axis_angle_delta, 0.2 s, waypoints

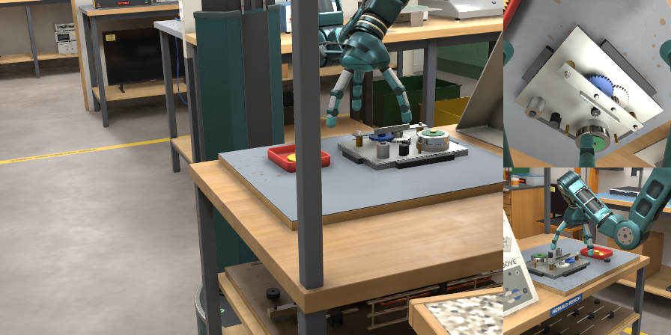R 393 -235 94, 0 0 -100, 32 95 0, 148, tips 0 -84 152, 72 42 152, -73 42 152. Base. Camera 1034 -1368 411, -61 73 -31, 78 63 -5

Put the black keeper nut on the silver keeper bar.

position: -4.1 -2.3 -0.1; rotation: -0.37 -0.38 0.85 0.5; gripper: 12.1; thumb: 0.0 1.6 0.0; index: -1.4 -0.8 0.0; middle: 1.4 -0.9 0.0
base: 0.1 0.0 0.0
